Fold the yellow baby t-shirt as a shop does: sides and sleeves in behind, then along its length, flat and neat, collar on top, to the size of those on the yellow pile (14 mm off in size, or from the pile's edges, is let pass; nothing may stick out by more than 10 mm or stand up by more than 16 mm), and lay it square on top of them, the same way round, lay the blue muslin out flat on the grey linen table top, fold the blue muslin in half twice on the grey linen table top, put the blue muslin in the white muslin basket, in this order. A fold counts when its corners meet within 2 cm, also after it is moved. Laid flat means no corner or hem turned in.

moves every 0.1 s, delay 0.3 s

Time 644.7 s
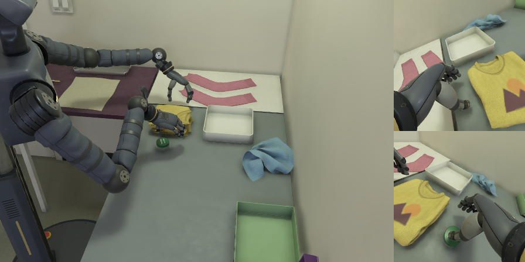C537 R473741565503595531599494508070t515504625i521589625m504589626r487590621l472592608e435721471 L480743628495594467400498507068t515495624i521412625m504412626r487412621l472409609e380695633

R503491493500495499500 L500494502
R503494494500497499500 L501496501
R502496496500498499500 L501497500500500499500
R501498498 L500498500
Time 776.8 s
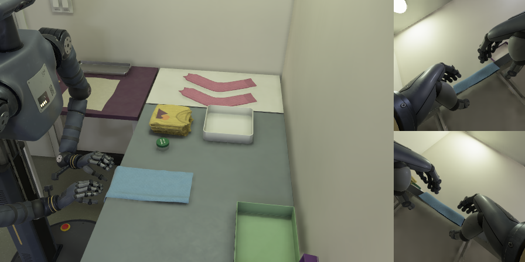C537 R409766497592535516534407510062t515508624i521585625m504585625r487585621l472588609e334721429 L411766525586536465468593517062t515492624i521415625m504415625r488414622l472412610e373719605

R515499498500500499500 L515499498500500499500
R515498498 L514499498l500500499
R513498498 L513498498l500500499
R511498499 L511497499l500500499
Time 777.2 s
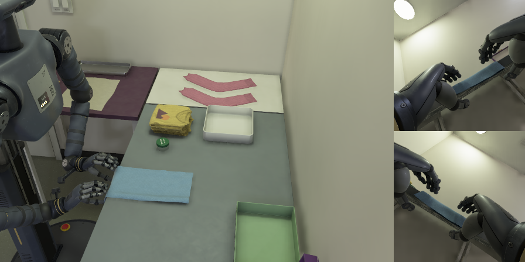C537 R415766496594529516528404508062t515508624i521585625m504585625r487586621l472588609e338724431 L417766524589529464474596515062t515492624i521415625m504415625r488414622l473414610e376721603

R509497499 L509497499l499495498
R506496500 L506496499
R502495500 L502495500
R498495500 L499495501
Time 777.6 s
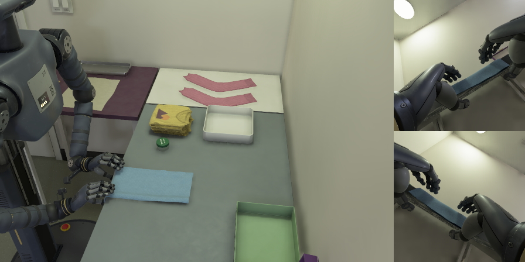C537 R421765495595528516527404509062t515508624i521585625m504585625r487586621l472588609e341724431 L423765524589529464475596515062t515492624i521415625m504415625r488414622l474418611e378720603

R495496500 L495496501
R493496501 L493496501l500500499
R492495501 L492495501
R492493501 L492494501l499495499
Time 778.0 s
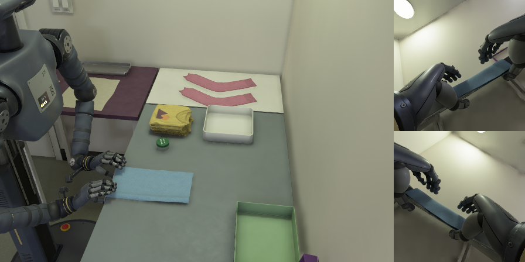C537 R422763495595528516527404509062t515508624i521585625m504585625r487586621l472588609e341724430 L424763524589529464475596514062t515492624i521415625m504415625r488414622l473416611e379720604

R494492501500500501500 L494492500
R495492500500500502500 L495491500500500501500
R496492500500500502500 L497491500500500503500l500499499
R498491500500500502500 L499491500l500500499
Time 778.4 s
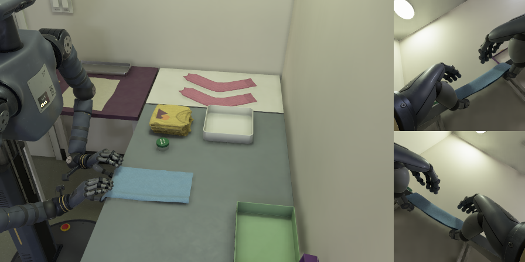C537 R419761496595528516527404509062t515508624i521585625m504585625r487586621l472588609e339723428 L421761524589529464475596515062t515492624i521415625m504415625r488414622l474418611e378719605

R500491500500500502500 L501491500501500502500l500499499
R501491500500500502500 L502492500501500502500
R502492500501500502500 L503493500500500502500
R502494499501500502500 L503493500500500502500
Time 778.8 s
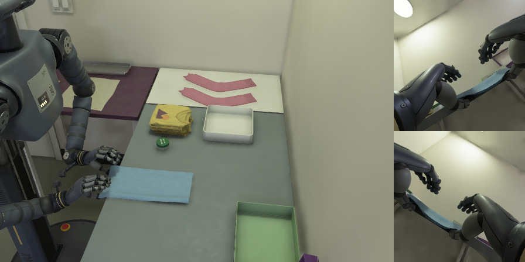C537 R417757496594531516530405509062t515508624i521585625m504585625r487586621l472588609e336721426 L420757524588531464472595515062t515492624i521415625m504415625r488414622l473413609e377717608

R502497499 L502496500
R501499500
hold
hold
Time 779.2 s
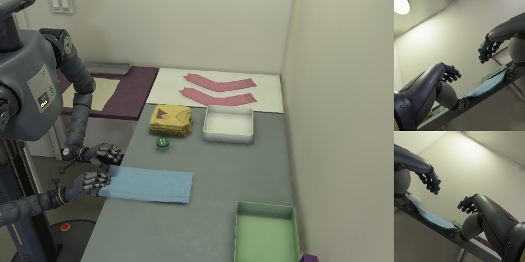C537 R418754496592535516534406508062t515508624i521585625m504585625r487586621l472588609e334720424 L421754524587535465469594515062t515492624i521415625m504415625r488414622l473412609e378715611

R499501500t500506500i500495500m500495500r500495500l500494500 L500501500t500494500i500506500m500505500r500505500l500506500
R499502500499500500500 L500503500499500500500
R500502500499500501500i500495500m500495500r500495500l500495500 L500503501t500494500i500506500m500505500r500505500l500506500
R500502500t500504500i500495500m500495500r500495500l500495500 L499503501500500501500t500496500i500505500m500505500r500505500l500506500
R500502500500500501500t500504500i500495500m500495500r500495500l500494500e496499502 L499502500501500501500t500496500i500505500m500505500r500505500l500506500
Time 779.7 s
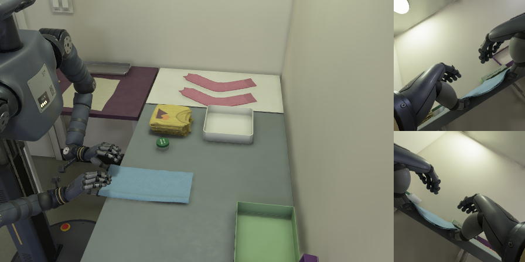C537 R418754496592535516534406508060t515509624i521584625m504584625r487585621l473586609e334720424 L421754524587535465469594516060t515491624i521416625m504416625r488415622l473413609e378715611

R500502500500500501500t500504500i500495500m500495500r500495500l500495500 L500502500501500501500t500496500i500505500m500505500r500505500l500506500
R499502500499500501500t500504500i500495500m500495500r500495500l500495500 L500502500501501501500t500496500i500504500m500505500r500505500l500506500
R499502500499500502500t500504500i500495500m500495500r500495500l500495500 L500502500501501501500t500496500i500504500m500505500r500505500l500506500
R500502499t500504500i500495500m500495500r500495500l500495500 L500501500501500501500t500496500i500504500m500505500r500505500l500505500
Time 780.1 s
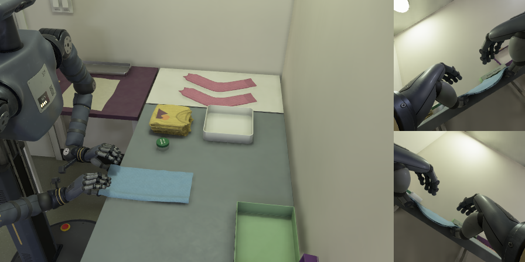C537 R418755496592536516535407509046t515516624i521577625m504577625r487578621l472578609e334720424 L421755524587536465468593515046t515484624i521424625m504423625r488422622l473422609e377716611

R500502499500500501500t500504500i500495500m500495500r500495500l500495500 L500501501501500501500t500496500i500504500m500505500r500505500l500505500
R500502500499499501500t500504500i500495500m500495500r500495500l500495500 L500502501t500496500i500504500m500505500r500505500l500505500
R500501500499499501500t500504500i500495500m500495500r500495500l500495500 L500502500500500501500t500496500i500504500m500505500r500505500l500505500
R500501500500500501500t500505500i500495500m500495500r500495500l500495500 L499502500501500502500t500496500i500504500m500505500r500505500l500504500
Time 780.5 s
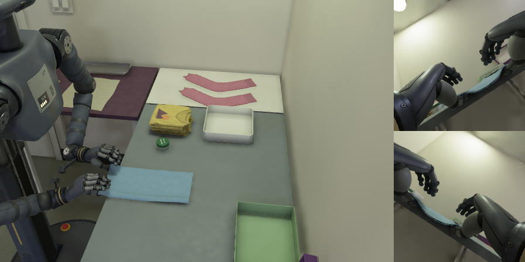C537 R417756496591538516537408510036t515520624i521571625m504571625r487572621l472572609e333719424 L421756524586537465466593517035t515480624i521429625m504429625r488428622l473430609e378715611

R499502499500500502500t500505500i500495500m500495500r500495500l500495500 L499502500t500496500i500504500m500505500r500505500l500504500
R498503499t500505500i500495500m500495500r500495500l500495500 L499502501t500496500i500504500m500505500r500505500l500504500
Rt500505500i500495500m500495500r500495500l500495500 L499502501t500496500i500504500m500505500r500505500l500504500
R499502500t500505500i500495500m500495500r500495500l500495500 L499503500t500496500i500504500m500505500r500505500l500504500
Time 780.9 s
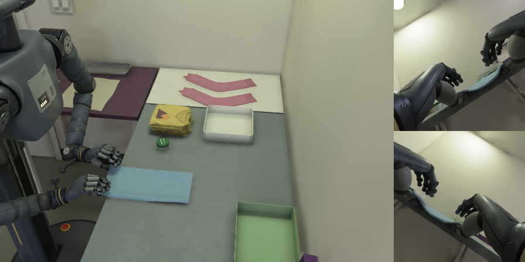C537 R417757496590540516538408511025t515525624i521565625m504565625r487565621l472566609e333719424 L421757524585540465465592518025t515475624i521434625m504435625r488435622l473435609e377715612

R499503500t500505500i500495500m500495500r500495500l500495500 L499503500t500496500i500504500m500505500r500506500l500504500
R499503500t500505500i500494500m500495500r500495500l500495500 L498502500t500495500i500504500m500505500r500506500l500504500
R499503500t500505500i500494500m500495500r500495500l501495500 L498502501t500495500i500504500m500505500r500506500l500505500
R499503500t500505500i500494500m500495500r500495500l501495500 L499503501t500495500i500504500m500505500r500506500l500505500
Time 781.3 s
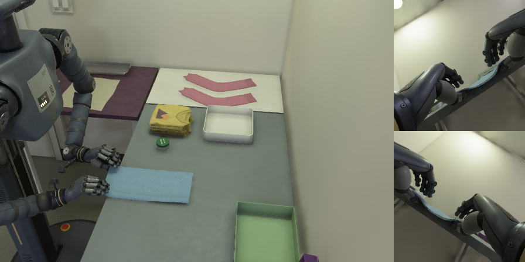C537 R417758495590541516540409511012t515531624i521558626m504558625r487559622l472559609e333719424 L420758525585540465464592518015t515471624i521439625m504442625r488441622l472440609e377715611

R499502500t499505500i500494499m500495500r500495500l500495500 L500503501t499495500i500505500m500505500r500506500l500505500
R499501500t499506500m500494500r500495500l500496500 Lt499495500i500505500m500505500l500505500
Rt500504499m500498499r500496500 L500500500t500495500i500505500m500505500r500503499
Rt501512496i499493497m500496497 Lt500493499i500506499m500504499
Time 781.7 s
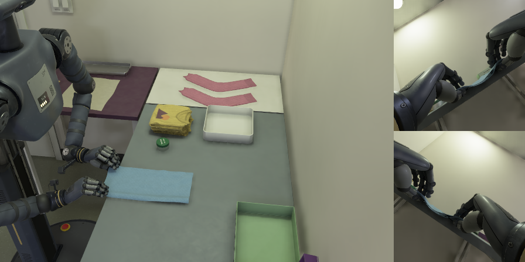C537 R416759495590541516539409511001t516536625i521552626m504552626r487553622l473553609e333719424 L419759525585540465464592518004t516465624i521444625m504448625r488448622l472446609e377716611

Rt501518494i499489496m501494497 Lt500494499i500506498
Rt502522492i498488495m501492496 Lt501489497i499505498m501505497
Lt501483494i499507497m501507496
Lt502479492i499510496m501509495
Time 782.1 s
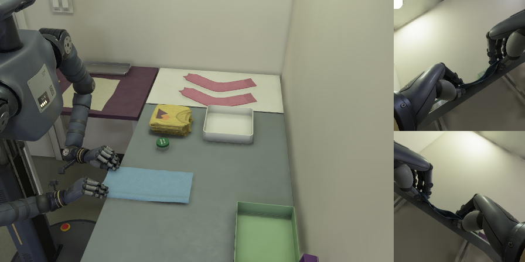C537 R416759495590541516539409511000t515536626i522551626m504552626r487548622l472549609e333719424 L419759525585540465464592518000t515464626i521448626m504450627r488453621l472451609e377716611

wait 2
Li498510496
R500499500 L500499500500500501500
R500497500500500501500 L500497500500501502500
R501493500500500502500 L500494500500501503500
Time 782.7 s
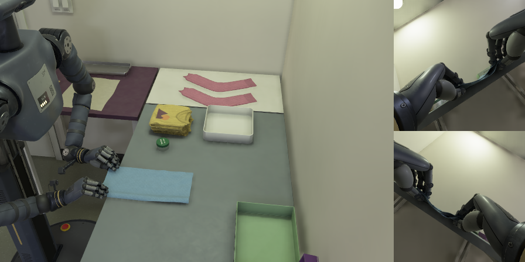C537 R416759495590541516539409511000t515536625i520550626m504551626r487547622l472549609e333719424 L419759525585540465464592518000t515462625i522448626m504449627r488453621l472451609e377716611

R502489499501500505500 L502489499501500505500
R503485499501500507500 L504485500501500507500m501508496
R506483499501501508500 L506482500500500509500t501481493e506489513
R508481499502501509500 L508481499500500509500
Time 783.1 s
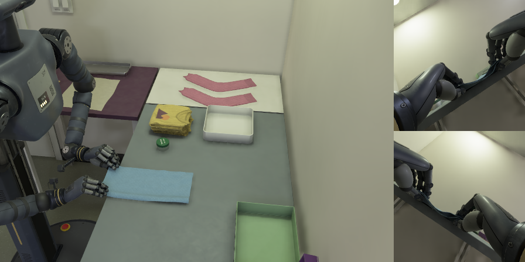C537 R416757495589543516542410511000t515536625i520550626m504551626r487547622l472549609e332719423 L420758525583543464461590519000t515462625i521448626m504450627r488453621l472451609e377715612

R510481499502500509500 L510481499501500508500
R511482499501500508500 L511482499501500508500
R512483498501500508500 L512483498500500508500
R513484498502500508500e488498509 L513484498500499508500
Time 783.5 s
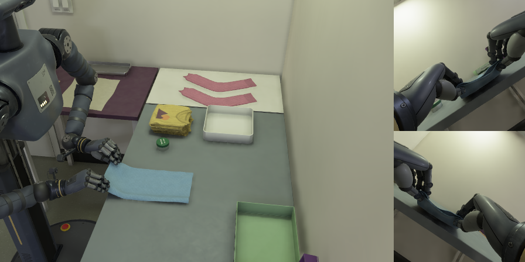C537 R419750495582554517554416508000t515536625i520550626m504551626r487547622l472549609e328716421 L422750525577554465450584520000t516461625i521448626m504451627r488453621l472451609e379710618

R514484499502501508500e487499513 L514485499501499508500
R514485499501501508500e490501515 L514485499501500508500
R514485498501500508500i500488495 L514485499500500509500
R514485497501500508500 L514485498500500509500
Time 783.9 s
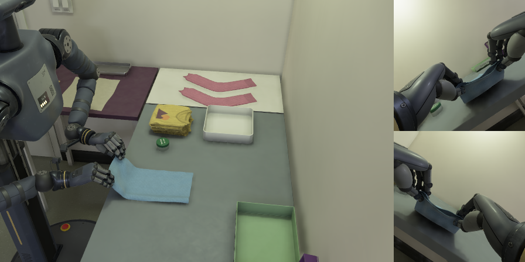C537 R424743494575564518564423506000t515536625i520550626m504551626r487547622l472549609e323714422 L428743524569564466439577520000t516461625i521448626m504451627r488453621l472451609e381706622

R515485498501501508500 L515485498501500508500
R516485498502501508500 L515485498501500508500
R516485498502500509500 L515486498501499509500
R515486498501500510500 L516486498501499509500
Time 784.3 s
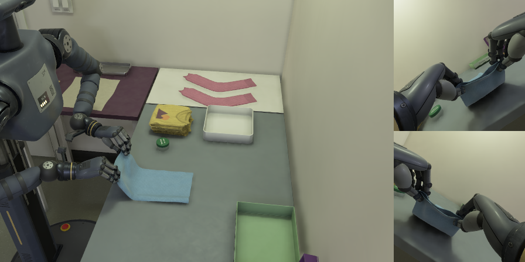C537 R430737494567572519573432505000t515536625i521550626m504551626r487547622l472549609e320715428 L434737523560573467429568521000t516461625i521448626m504451627r488453621l472451609e384704624

R516487498501500510500 L517486498500500509500
R517487499501500510500 L518486498500500510500e522493499
R518488498501500510500 L519487498501500510500e524493497
R520489498502500510500 L520489498501500510500e523493496
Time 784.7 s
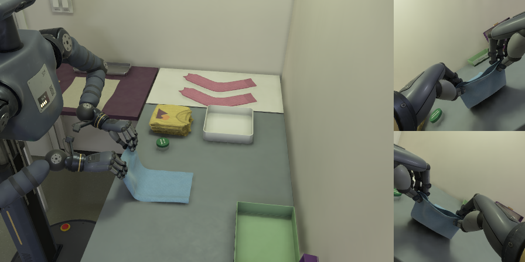C537 R437730493556580520582442503000t515536625i521550625m504551626r487547622l472549609e331720427 L440731523550581468421557521000t516461625i521448626m504450627r488453621l472451609e390702624

R521490497502501510500 L520491498501499510500e523493495
R521492498501501510500 L521492497501499510500
R522494498501500511500 L522495497501500511500
R523496497502500511500 L523497498501500511500
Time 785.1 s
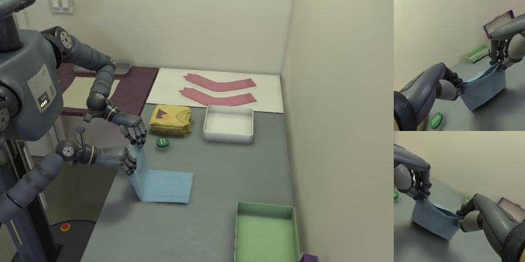C537 R445726492543587522589455501000t515536625i521550625m504551626r487547622l472549609e347724427 L448726522537587469413544521000t516461625i521448626m504450627r488453621l472451609e400699623

R524499497502500511500m500493497 L523500498501500511500
R523502497502500511500 L523502497502500512500
R522504497501501511500 L522504497501499512500
R522505497501501512500 L522506498501499512500
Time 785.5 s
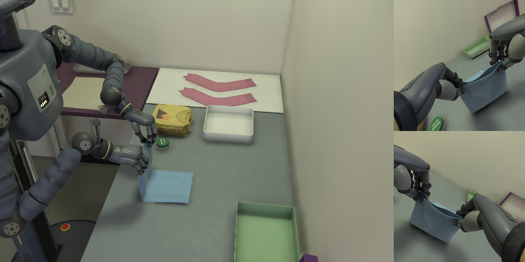C537 R454724491528593524596471500000t515536625i521550625m504551626r487547622l472549609e364726430 L458724521523593470407529521000t516461625i521448626m504450627r488453621l472451609e410695621

R522507497501501512500 L521508498501500512500
R521509498502500511500 L520508497501500512500
R520510498502500511500e526492502 L519510498502499512500
R518510498501501512500e529489496 L519511498502499511500
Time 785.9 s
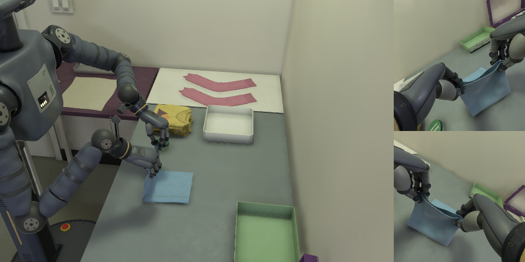C537 R464726490511596525599488499000t515537625i521550625m503549626r487547622l472549609e379725434 L467726520505596472403511521000t516461625i522447626m504450627r488453621l472451609e418693617

R518511497501501512500e528487494 L518511497501500511500
R517512497501500512500t501520493e525488497 L517511498501500512500
R516512498502500512500e524487497 L516511499501499512500
R515511499502501512500e523486497 L515512499502499512500
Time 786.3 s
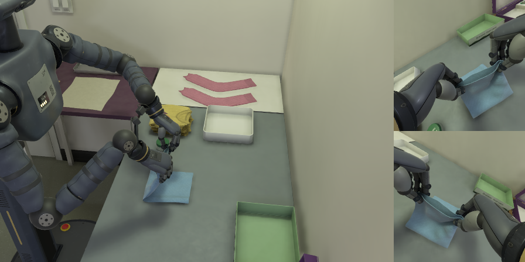C537 R472731489494596528600507498000t516537625i521550626m503548625r487547622l472549609e391722435 L475731519488596474402493520000t516461625i522447626m504450627r488453621l472451609e425691612

R515511498501501512500e522487500 L514512498502500512500
R514511498501501511500e522486500 L514512498502500512500
R513512498501500511500e522484498 L513512498501499512500
R513512498501500512500e522482498 L512512499501499511500
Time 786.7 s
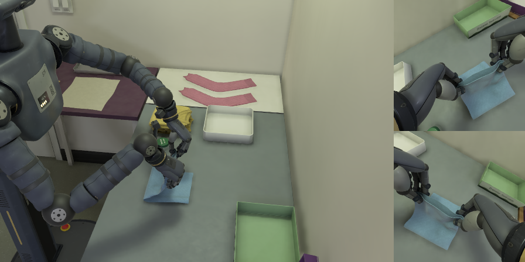C537 R478736489476592530597526498000t516538625i521551626m503548625r487547622l472549609e402716433 L481736518470592476405474519000t516461625i522447626m504450627r488453621l472451609e430690605

R512512498501501512500e521483501 L512512499502499511500
R512512498501501511500e518486507 L511513499502500511500
R511513498501501511500e516488512 L510514499502500511500
R509514499502501511500 L509514499502499511500
